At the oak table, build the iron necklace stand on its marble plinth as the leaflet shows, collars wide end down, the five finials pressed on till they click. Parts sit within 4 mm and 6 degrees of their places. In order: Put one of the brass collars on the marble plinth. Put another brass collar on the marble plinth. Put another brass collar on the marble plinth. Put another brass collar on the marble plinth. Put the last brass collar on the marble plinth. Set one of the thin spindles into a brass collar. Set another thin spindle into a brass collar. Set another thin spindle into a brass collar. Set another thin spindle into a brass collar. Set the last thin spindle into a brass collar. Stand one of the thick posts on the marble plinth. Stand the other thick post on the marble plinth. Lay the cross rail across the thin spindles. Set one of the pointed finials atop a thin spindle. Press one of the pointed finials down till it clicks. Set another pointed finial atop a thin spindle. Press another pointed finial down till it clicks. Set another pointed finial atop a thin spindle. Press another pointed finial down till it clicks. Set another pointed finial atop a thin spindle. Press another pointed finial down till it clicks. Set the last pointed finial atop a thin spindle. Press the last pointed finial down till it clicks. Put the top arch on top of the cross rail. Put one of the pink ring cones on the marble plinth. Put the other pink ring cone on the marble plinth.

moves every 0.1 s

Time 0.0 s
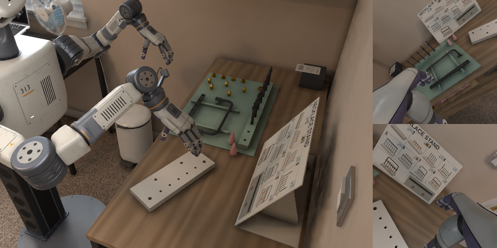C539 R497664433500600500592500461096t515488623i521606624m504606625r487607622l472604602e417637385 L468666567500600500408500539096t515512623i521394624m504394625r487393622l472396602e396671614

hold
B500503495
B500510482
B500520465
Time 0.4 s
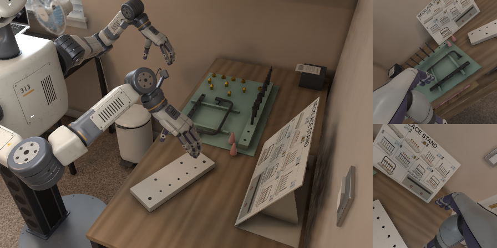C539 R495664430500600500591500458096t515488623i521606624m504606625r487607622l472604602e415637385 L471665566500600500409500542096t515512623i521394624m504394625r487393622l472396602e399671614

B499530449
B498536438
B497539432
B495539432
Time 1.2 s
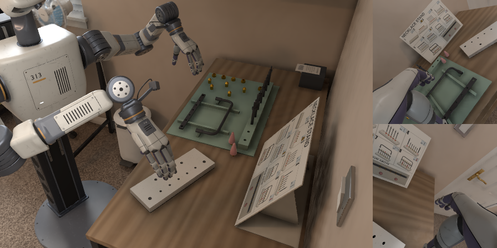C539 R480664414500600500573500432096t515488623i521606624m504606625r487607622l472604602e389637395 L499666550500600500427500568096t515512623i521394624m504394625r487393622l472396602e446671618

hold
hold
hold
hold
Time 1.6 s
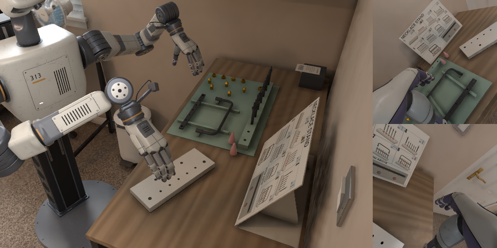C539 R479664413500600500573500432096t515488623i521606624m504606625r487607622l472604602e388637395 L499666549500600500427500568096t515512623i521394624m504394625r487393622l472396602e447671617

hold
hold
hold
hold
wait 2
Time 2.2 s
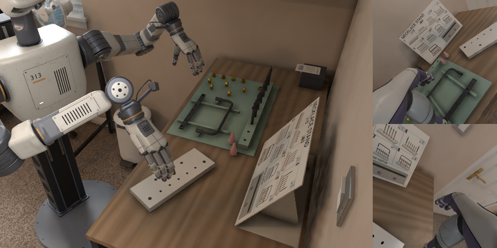C539 R480664413500600500573500432096t515488623i521606624m504606625r487607622l472604602e388637395 L499666549500600500427500568096t515512623i521394624m504394625r487393622l472396602e447671617

Lm500503500
Li498500500m500520498r500513502l500503502
Li496500500m500547483r501546492l502524507
Li495500500m502556459r502561468l506556494
Lm502539454r502549450l507561465
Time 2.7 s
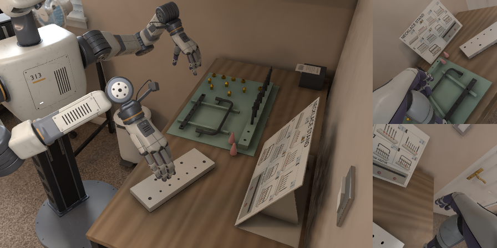C539 R480664413500600500573500432096t515488623i521606624m504606625r487607622l472604602e388637395 L499666549500600500427500568079t515512623i517394624m504441607r488439613l474424609e447671617

Li498500500m502515467r501520456l504538454
Lr501504476l501509464
Ll500500488
Lt500498501i500502501r501500496l501499495
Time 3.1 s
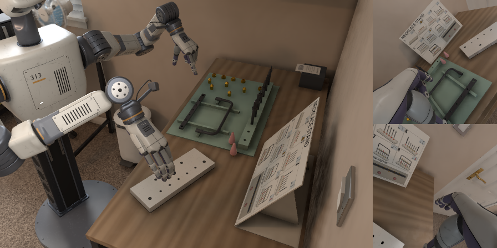C539 R480664413500600500573500432096t515488623i521606624m504606625r487607622l472604602e388637395 L499666549500600500427500568072t515512623i516395624m506456575r490460568l478461562e447671617

R493500498500501500500 L503496502500498500500t500488501i500511501r500500498
R484500495500502500500 L508492505499495500500
R471500490500504500500 L516495511498490499500t500487501i500513501
R461500488500506500500 L523505517497485499500i499513500
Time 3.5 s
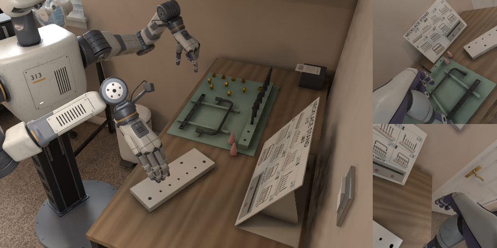C539 R474664412500600500571500430096t515488623i521606624m504606625r487607622l472604602e384637392 L502664551500600499423501564053t515499626i516407625m506456575r490460566l479461560e448670617

R455500486500507500500 L529513522496481499500t500495499i500513500
R454500486500506500500 L531516524496479499500t500491500i500511500
R454500486500506501500 L532516524496479499500t500490500i500512500
R453500485500506501500 L531517523496479499500t500490500i500512500e491505502
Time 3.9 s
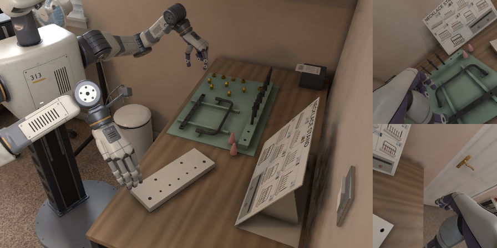C539 R457664406501600500565499424096t515488623i521606624m504606625r487607622l472604602e370638385 L514669559502600494409505541035t515490625i515423626m506456575r490460566l479461560e445674617

R454500485501507501500 L531517523496480498500t500492500i500505500e492503502
R454500485501507501500 L531517524496479498500t500491500i500504500
R454500486500507501500e457492489 L532516524496479498500t500491500
R454500486500506500500 L531516523496479499500t500496499i500508499m500500499r500500499l500500499
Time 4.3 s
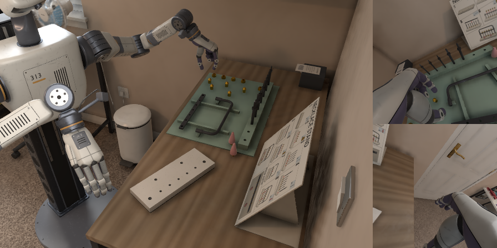C539 R439664401500600500558500419096t515488623i521606624m504606625r487607622l472604602e355638380 L526675568506599489401508515021t515479625i515430626m506456574r490460566l479461560e443675618

R454500486500506500500 L531516523496479499500i500501500m500501500r500500499
R453500486500506501500 L531516523496479498500t500498500m500501500r500501500
R454500486500507501500 L531516523496479498500m500500501r500500501
R454500485500507501500 L531517523496480498500l500500501
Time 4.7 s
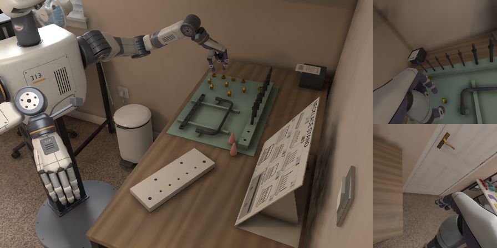C539 R421664395500600500551499414096t515488623i521606624m504606625r487607622l472604602e337637378 L538682577511598485401509487017t515476625i516432626m506457574r490460566l479461559e444675617

R455500486501506501500 L531517523496480499500e509495498
R454500486500506501500 L531516522496479499500
R455500486500506500500 L532515522496479499500
R457500486500506500500 L531516523496479498500
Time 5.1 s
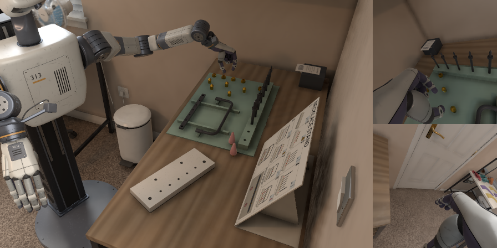C539 R404664390500600500544500410096t515488623i521606624m504606625r487607622l472604602e319638380 L550688585516597483409508460017t515475625i515431626m506457575r490460567l478461560e449674615

R464500488500505500500 L532516523496479498500
R473500492500504501500 L531517523496479499500
R485500495 L532516522496479499500e521485494
L532517522496479499500
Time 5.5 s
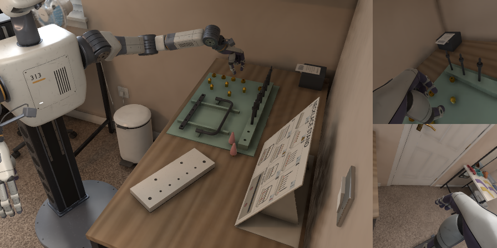C539 R392664386500600500539500408096t515488623i521606624m504606625r487607622l472604602e307638383 L562694594522596483423506436017t515475625i515431626m506457575r490460567l478461560e456670613

L532517521497479499500
R500500500 L531517520496480499500
L526514515497484499500e523475491
L518510509498489499500e517476494
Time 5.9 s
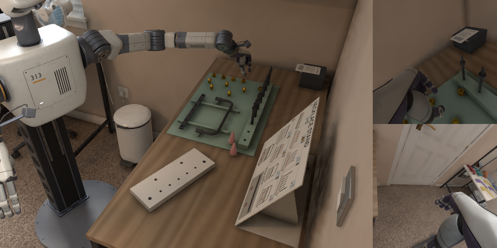C539 R392664386500600500539500408096t515488623i521606624m504606625r487607622l472604602e306638384 L574701602527595484442503419017t515475625i515431626m506457575r490460567l478461560e465662609

L511506504499493499500e512479496
L509506501499494499500
L509506500499495500500
L510507500499495500500e513481492
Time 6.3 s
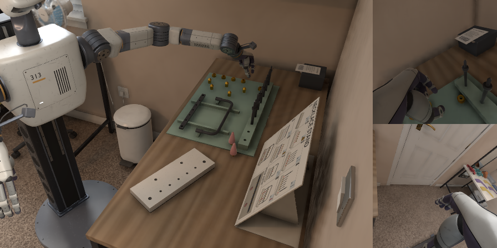C539 R392664386500600500539500408096t515488623i521606624m504606625r487607622l472604602e306638384 L578703603529595485449502414017t515475625i515431626m506457575r490460567l478461560e470654607

L510507500499495500500e514486490
L510506502499495499500e512492490
L512506501499495499500e510511487
L515511496499494500500
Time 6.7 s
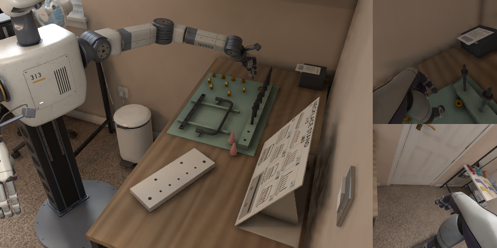C539 R392664386500600500539500408096t515488623i521606624m504606625r487607622l472604602e306638384 L582705604531594486455501411017t515475625i515431626m506457575r490460567l478461560e474651604

L518516488499494500500
L519516483499495500500e517539463
L516513483e514529467
L510511484500498500500
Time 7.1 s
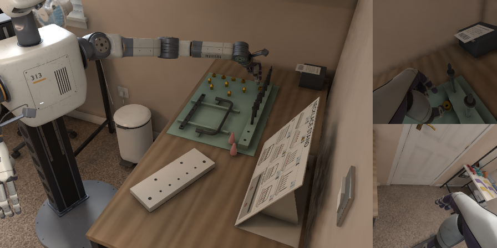C539 R392664386499600500539500408096t515488623i521606624m504606625r487607622l472604602e306638384 L589711598531594486461499408017t515475625i515431626m506457575r490460567l478461560e481666591

L505506491
L502502496
hold
hold
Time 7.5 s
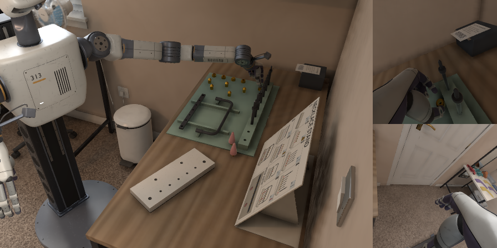C539 R392664386500600500539500408096t515488623i521606624m504606625r487607622l472604602e306638384 L590713596531594487462500408017t515475625i515431626m506457575r490460567l478461560e482668587

L500502500
L500508500
L500515501500500499500
L500518501
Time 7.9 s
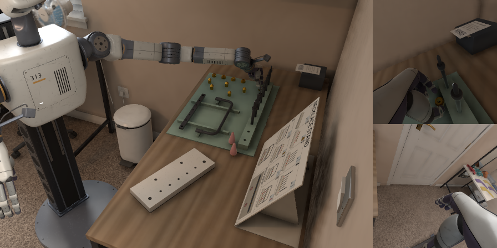C539 R392664386500600500539500408096t515488623i521606624m504606625r487607622l472604602e306638384 L590716596532594487461500408017t515475625i515431626m506457575r490460567l478461560e482669587

L500517501
L500511500
hold
hold
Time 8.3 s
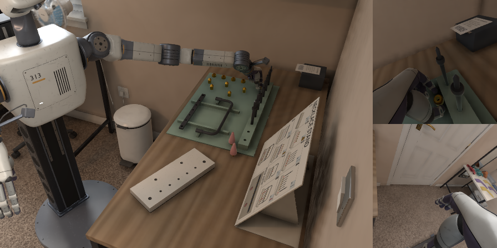C539 R392664386500600500539500408096t515488623i521606624m504606625r487607622l472604602e306638384 L590719596532594487462500408016t516475625i515431626m506457575r490460567l478461560e482670586

Lt499495500i500505500
hold
Lt499494500i500506500
Lt499493500i500506500
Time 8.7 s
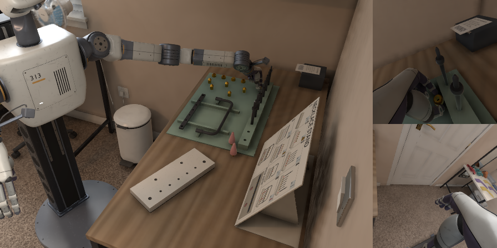C539 R392664386500600500539500408096t515488623i521606624m504606625r487607622l472604602e306638384 L590719596532594486461500408012t516473625i516436626m506457575r490460567l478461560e482670586

Lt499493499i500506500
Lt500496499i500502499
Lt500492498i501506498m500500498r500500498l501500499
Lt500490497i501507497m500500497r500500497l501500497
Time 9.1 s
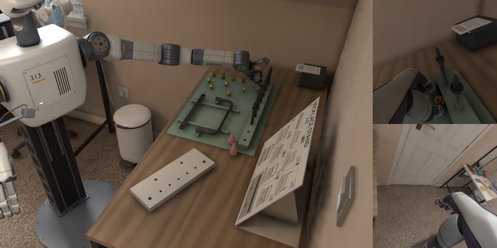C539 R392664386500600500539500408096t515488623i521606624m504606625r487607622l472604602e306638384 L590719596532594486461500408011t516473625i516439625m506456574r490460566l479461559e482670586

Li501506498
Lm500500497r500500497l501500497
Lm500500497r500500497l500500497
Lm500500497r500500497
hold
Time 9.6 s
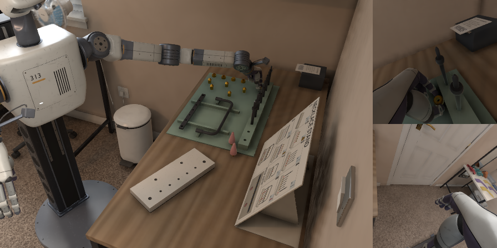C539 R392664386500600500539500408096t515488623i521606624m504606625r487607622l472604602e306638384 L590719596532594486461500408010t516473625i516439625m506456569r490460561l479461555e482670586

Lm500500497r500499498l500499499
L500498501
L500488501
L496476494501501500500t500492498i500505499r500499499
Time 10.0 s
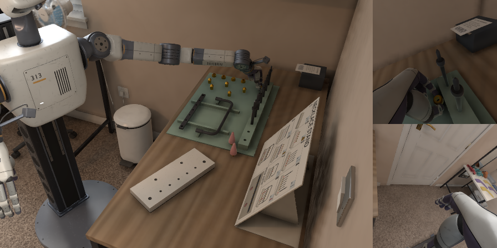C539 R392664386499600500539500408096t515488623i521606624m504606625r487607622l472604602e306638384 L590717596532594487462500408009t515472625i516438625m507456567r490459560l478460554e482670587

L488467481500504500500t501493499r500499500
L479469466500506500500m500500501
L473479455500508500500
L470489449500508500500r500500501
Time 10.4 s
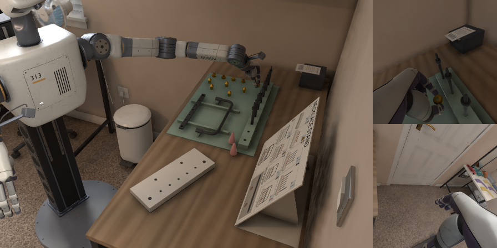C539 R392664386500600500539500408096t515488623i521606624m504606625r487607622l472604602e306638384 L582707583531594485454501411009t515471625i515437626m507456568r490458560l478460554e477666595

L469493447500509501500e490490516
L469492447499509501500i501507498
L468492448499509501500t501493498
L468492447499509501500t501492498i501508498m500500499r500500499
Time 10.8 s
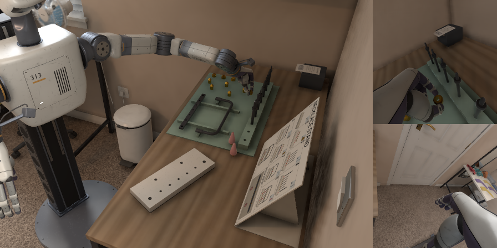C539 R392664386500600500539500408096t515488623i521606624m504606625r487607622l472604602e306638384 L570704563529594482445501417009t515471625i515438626m507456568r490458560l478460554e475663600

L469492448500509501500i501507498
L469493448500509501500
L469492447499509500500
L468492447499509500500e505511488
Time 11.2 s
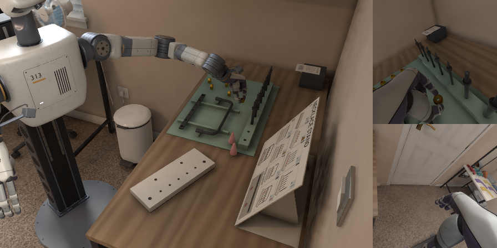C539 R392664386499600500539500408096t515488623i521606624m504606625r487607622l472604602e306638384 L558701543527594478435501424009t515471625i515438626m507456567r490459560l478460554e475666598

L469492447499509500500e507513484
L469492448500509501500e509515480
L469493447500509501500
L469492448500509500500t501493498
